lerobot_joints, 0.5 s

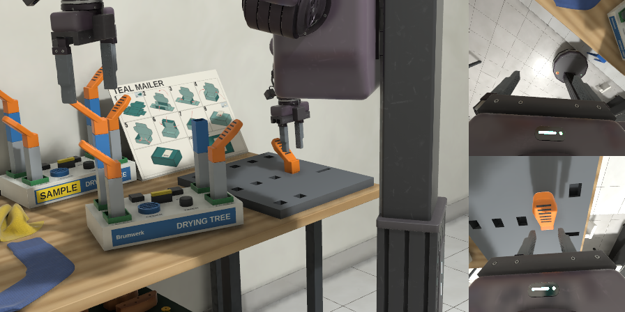R joints 100 94 -131 90 -62 1 -66, 291 -551 102, -6 4 -100, -47 -89 -1, 45. L joints 14 135 -5 126 -69 42 126, 335 386 433, 0 0 -100, 0 -100 0, 110. Torso joints 828. Base. Camera -279 1340 616, 36 -90 -26, -93 -36 -4
{"right_j1.pos": 99.9, "right_j2.pos": 94.4, "right_j3.pos": -131.2, "right_j4.pos": 90.3, "right_j5.pos": -62.2, "right_j6.pos": 1.2, "right_j7.pos": -66.4, "right_grip.pos": 41, "left_j1.pos": 13.8, "left_j2.pos": 135.3, "left_j3.pos": -5.1, "left_j4.pos": 125.7, "left_j5.pos": -69.5, "left_j6.pos": 41.6, "left_j7.pos": 125.9, "left_grip.pos": 100, "t1.pos": 827.9, "forward.pos": 0.0, "left.pos": 0.0, "turn_left.pos": 0.0}

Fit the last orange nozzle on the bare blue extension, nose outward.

{"right_j1.pos": 93.6, "right_j2.pos": 94.3, "right_j3.pos": -125.8, "right_j4.pos": 90.6, "right_j5.pos": -61.2, "right_j6.pos": 1.2, "right_j7.pos": -66.4, "right_grip.pos": 41, "left_j1.pos": 13.8, "left_j2.pos": 135.4, "left_j3.pos": -5.0, "left_j4.pos": 125.7, "left_j5.pos": -69.6, "left_j6.pos": 41.8, "left_j7.pos": 125.8, "left_grip.pos": 100, "t1.pos": 827.1, "forward.pos": 0.0, "left.pos": 0.1, "turn_left.pos": 0.0}
